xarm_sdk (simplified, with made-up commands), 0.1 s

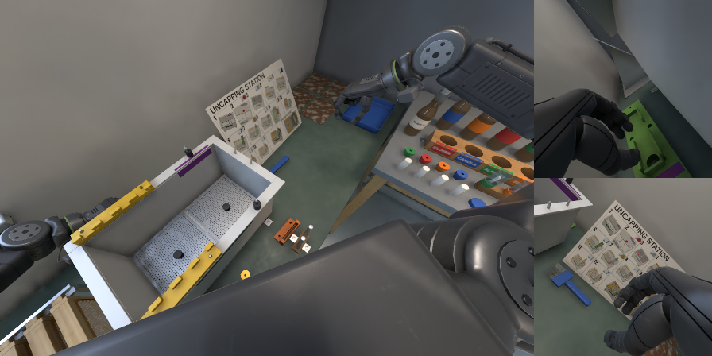R 422 -358 295, 0 0 -100, 82 58 0, 27, tips 12 19 104, 20 59 105, 5 59 105, -8 34 56, -18 33 50. L 446 292 85, 14 -36 -92, -57 73 -37, 20, tips 13 -23 104, 20 -56 106, 5 -56 106, -8 -34 56, -18 -33 50. Base. Head -19 57. Camera 117 -23 612, 51 -18 -84, -33 -94 0
right.set_servo_cartesian([422.1, -358.4, 295.5, 179.9, -0.2, 125.1])
right.set_gripper_position(289)
right.move_thumb(12.4, 19.1, 104.1)
right.move_index(20.3, 58.9, 104.9)
right.move_middle(5.2, 59.3, 105.3)
right.move_ring(-8.4, 33.8, 55.5)
right.move_little(-18.3, 32.9, 49.6)
left.set_servo_cartesian([446.0, 292.0, 84.6, -158.0, -6.2, -144.6])
left.set_gripper_position(215)
left.move_thumb(12.7, -22.8, 104.2)
left.move_index(19.7, -55.9, 105.5)
left.move_middle(5.1, -55.7, 105.6)
left.move_ring(-8.2, -33.7, 55.8)
left.move_little(-18.0, -32.6, 50.4)
base.move(0.0, 0.0, 0.0)
head.move(-19.3, 57.2)

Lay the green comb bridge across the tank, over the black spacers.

right.set_servo_cartesian([422.6, -358.7, 295.1, 180.0, -0.2, 125.1])
right.move_thumb(12.5, 18.8, 104.1)
right.move_index(20.3, 58.3, 105.0)
right.move_middle(5.1, 59.0, 105.3)
right.move_ring(-8.4, 33.8, 55.6)
right.move_little(-18.2, 32.9, 49.4)
left.set_servo_cartesian([456.2, 284.9, 61.5, -163.3, -7.4, -143.5])
left.move_thumb(12.9, -22.6, 104.2)
left.move_middle(5.0, -55.8, 105.7)
left.move_ring(-8.2, -33.6, 55.8)
left.move_little(-17.8, -32.9, 50.9)
base.move(0.0, -0.1, 0.0)
